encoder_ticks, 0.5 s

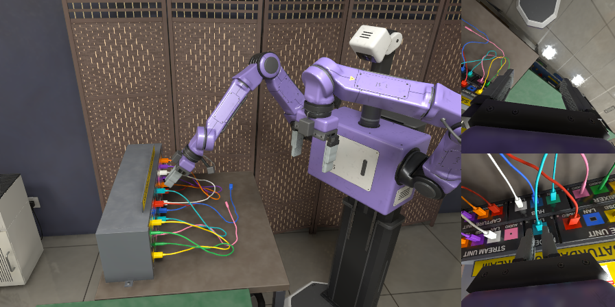R joints 151 17 -1 105 -71 -30 93, 601 -387 171, 53 -32 -79, 52 85 0, 19. L joints 151 23 65 88 5 -120 97, 418 75 409, 0 0 -100, 0 100 0, 94. Torso joints 751. Camera 1051 575 821, -53 -71 -46, -81 59 1
3770,2246,2041,3244,1244,1706,3107,19,3762,2313,2784,3051,2100,679,3147,94,751

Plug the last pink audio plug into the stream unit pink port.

3822,2064,2044,3318,1525,1504,3409,19,3763,2314,2784,3052,2100,680,3147,94,751
